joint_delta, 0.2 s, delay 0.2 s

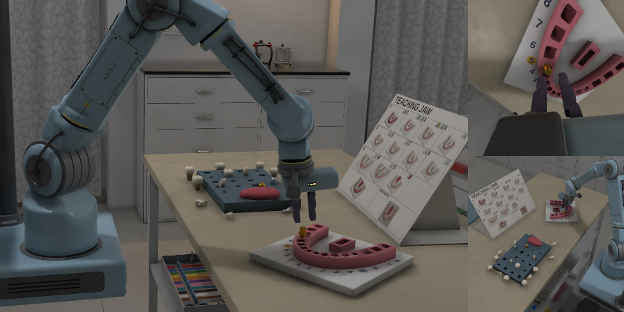R joints 44 30 24 111 -20 41 -106, 508 -201 88, 16 4 -99, 97 -19 15, 19. Torso joints 522. Base. Camera 41 -1372 494, 26 94 -23, 96 -26 3

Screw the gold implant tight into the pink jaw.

R528536568461350601173500 B500500500
